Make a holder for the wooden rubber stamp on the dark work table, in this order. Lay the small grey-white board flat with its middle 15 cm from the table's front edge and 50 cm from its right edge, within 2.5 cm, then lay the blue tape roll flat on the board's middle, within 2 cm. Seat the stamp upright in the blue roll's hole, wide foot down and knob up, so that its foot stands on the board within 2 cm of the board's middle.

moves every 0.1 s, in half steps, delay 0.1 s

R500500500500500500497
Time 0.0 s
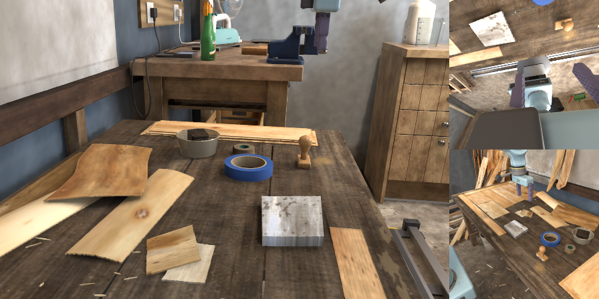C519 R543516433501600500513500599072e620439426

R497512491
R490530478501500502493
R485552461
R480572448500500500493
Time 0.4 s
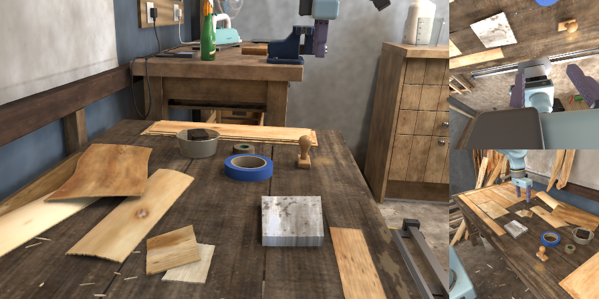C519 R541520430500600500512500599063e619440426

R476584441
R477586438500500500493
R476586436
R477586438501500502493
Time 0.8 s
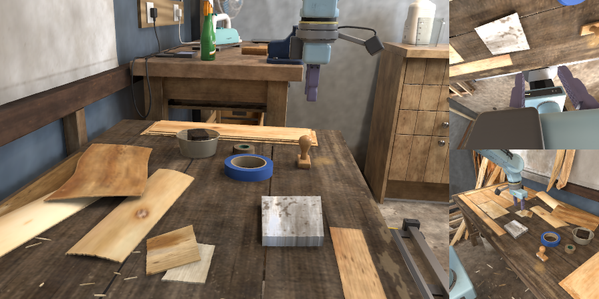C519 R537539417501600500512500599050e608445422

R478588442
R479588444
R479590450
R483592455
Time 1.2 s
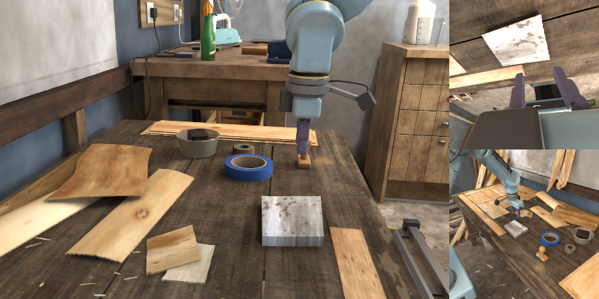C519 R532558404500600500512500599043e596453416

R488578466
R492558477
R494534489
R497514497
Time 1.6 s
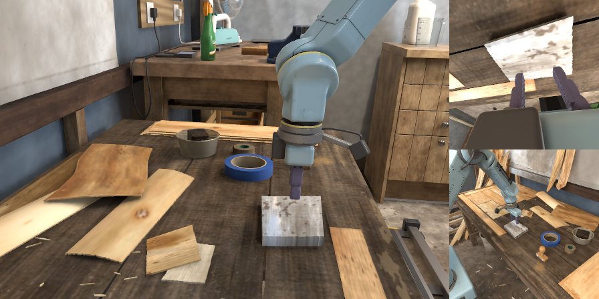C519 R530574397500600501513499599043e585463411

hold
hold
R500502500
R501518502
R503536503
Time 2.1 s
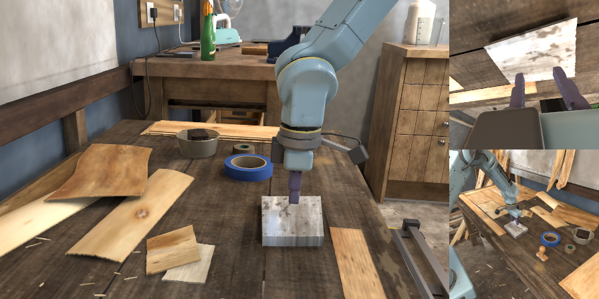C519 R529575397500600500513500599043e584464410

R503538503
R501534502
R500526500
R501520502
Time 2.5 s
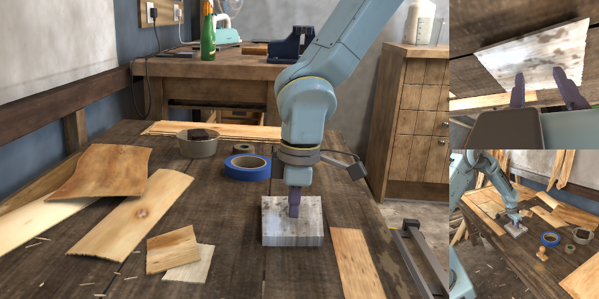C519 R530582398500600501512500599043e581468410

R505514515
R510514535499500498497
R515514556499502498496
R516514566500500500508
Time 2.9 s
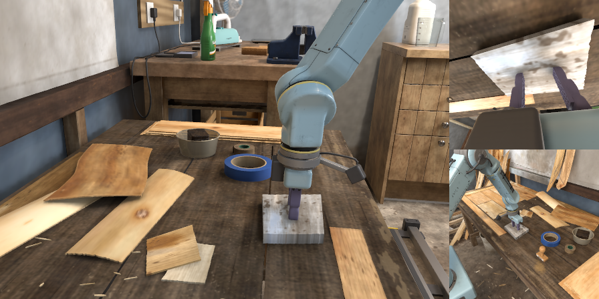C519 R530583401500600500513500599043e580468412

R519514576500500500500
R520514578
R519514576
R518514572
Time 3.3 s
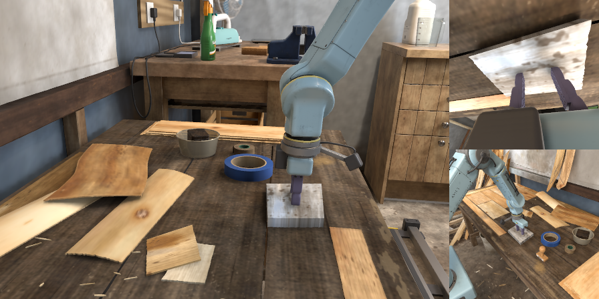C519 R534583417499600500513500599041e582465423

R515514556
R512514540
R506514523
hold
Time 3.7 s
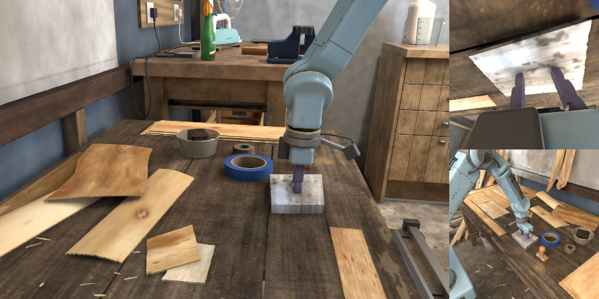C519 R537583427499600500513500599041e583464429

R502514506
hold
R502510506
R502494506
R498474507
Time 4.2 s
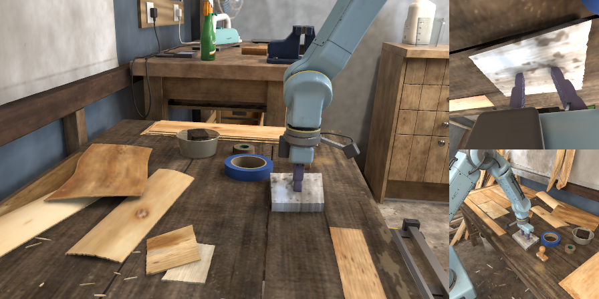C519 R537583428500600500513500599041e583464429

R478452516
R458446531
R439462544
R428482550
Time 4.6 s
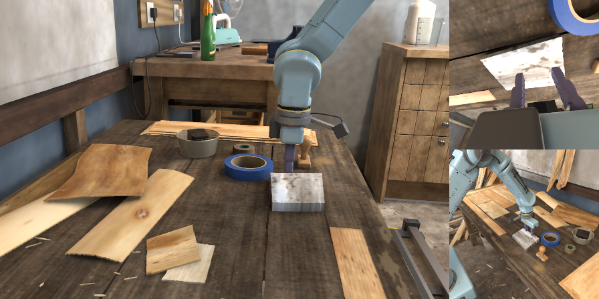C519 R530574433500600500513500599041e586462431

R427498552
R435504550
R450510538
R468512524
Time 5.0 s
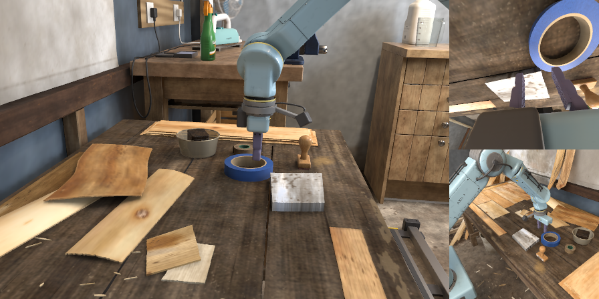C519 R514574444500600500513500599041e578471438

R483508512
hold
hold
hold
R500514500
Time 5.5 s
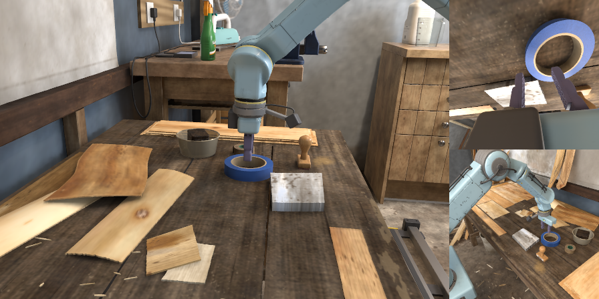C519 R512575446500600500513500599041e577473439

R499530503
R499540503
R499542504500500500489
R501536504
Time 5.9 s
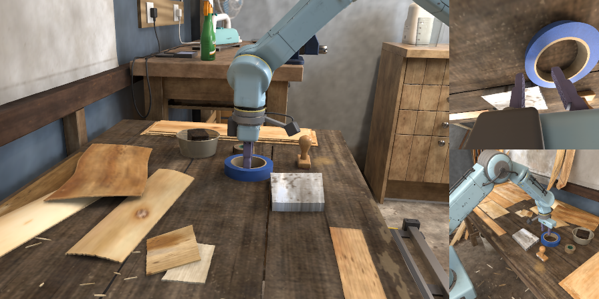C519 R512580446500600500513500599041e575476439

R501526502
R500512500
hold
hold
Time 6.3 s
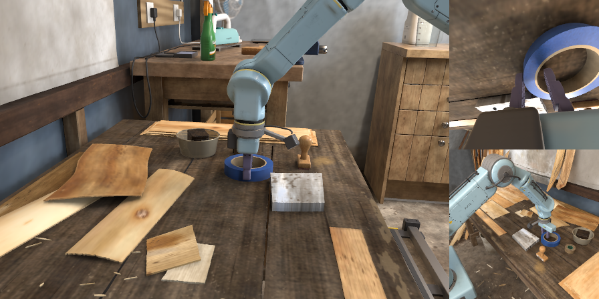C519 R512586447500600500513500599030e573480440

R500500500500500500470
hold
hold
hold
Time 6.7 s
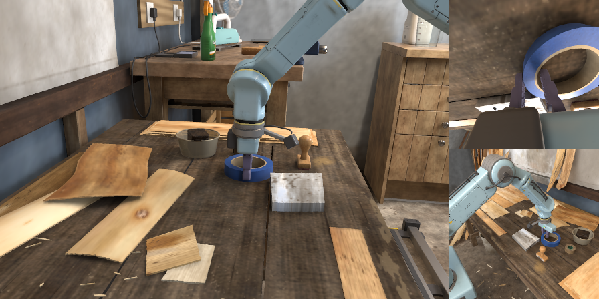C519 R512586447500600500513500599019e573480440

hold
hold
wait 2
R500476500
R504454494
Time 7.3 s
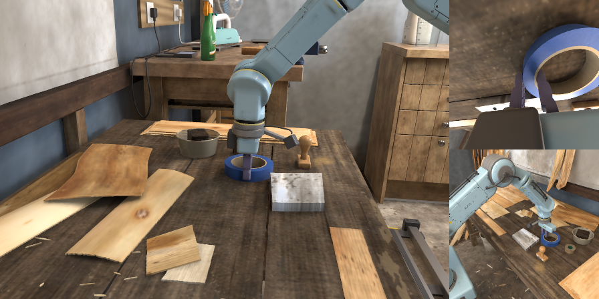C519 R512586447500600500513500599018e574479440

R524444471
R545452445
R558466428
R562486422
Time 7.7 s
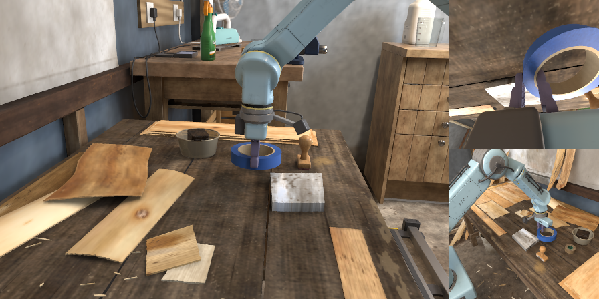C519 R519575438499600500513500599018e581467434

R564500421
R561504424
R549508439
R533510461
